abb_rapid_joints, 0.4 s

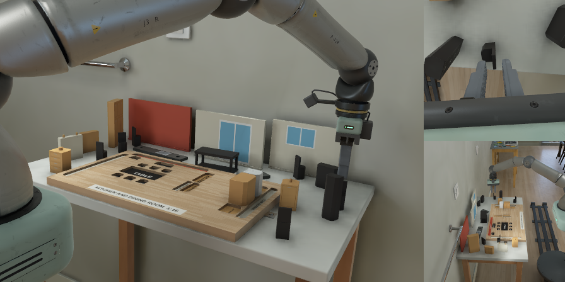R joints 32 64 7 52 -7 64 -125, 651 -334 86, 0 0 -100, 99 17 0, 21. Torso joints 529. Base. Camera -236 -490 360, 85 46 -25, 49 -87 5
MoveAbsJ [31.8,63.9,7.2,52.5,-7.1,64.3,-125.0], vmax, fine, tool0;
g_MoveTo 20.7;
Set_torso [528.6];
Set_base [0.0,0.0,0.0];

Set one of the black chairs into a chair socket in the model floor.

MoveAbsJ [31.6,65.8,7.0,52.8,-7.1,62.0,-123.8], vmax, fine, tool0;
